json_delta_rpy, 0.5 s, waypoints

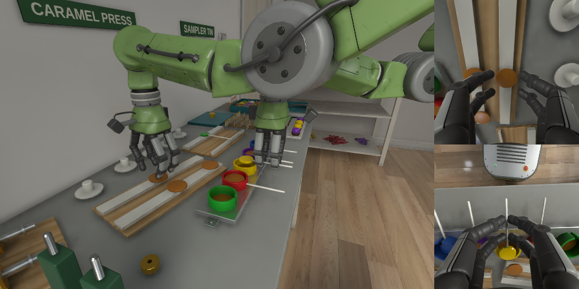R 378 -12 47, 0 0 -100, -11 99 0, 0, tips 18 -8 146, 18 8 146, -18 9 146, -18 -8 147. L 603 137 48, 0 0 -100, 99 -11 0, 42, tips 18 29 146, 18 -29 147, -18 -29 147, -18 29 147. Base. Camera 226 461 298, 49 -78 -39, -85 -52 -3

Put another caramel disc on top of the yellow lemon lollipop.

{"right": {"position": {"x": 4.5, "y": 0.4, "z": -18.0}, "rotation": {"roll": -0.1, "pitch": 0.0, "yaw": 0.1}, "thumb": {"thumb_x": 0.0, "thumb_y": 1.0, "thumb_z": 0.0}, "index": {"index_x": 0.0, "index_y": -1.0, "index_z": 0.0}, "middle": {"middle_x": 0.0, "middle_y": -1.0, "middle_z": 0.0}, "ring": {"ring_x": 0.0, "ring_y": 1.0, "ring_z": 0.0}}, "left": {"position": {"x": 0.0, "y": 0.0, "z": -24.0}, "rotation": {"roll": -0.3, "pitch": 0.2, "yaw": -0.1}, "grip": 0.23, "thumb": {"thumb_x": 0.0, "thumb_y": -7.0, "thumb_z": 0.0}, "index": {"index_x": 0.0, "index_y": 7.4, "index_z": 0.0}, "middle": {"middle_x": 0.0, "middle_y": 7.2, "middle_z": 0.0}, "ring": {"ring_x": 0.0, "ring_y": -6.0, "ring_z": 0.0}}, "base": {"forward": 0.0, "left": -0.4, "turn_left": 0.0}}
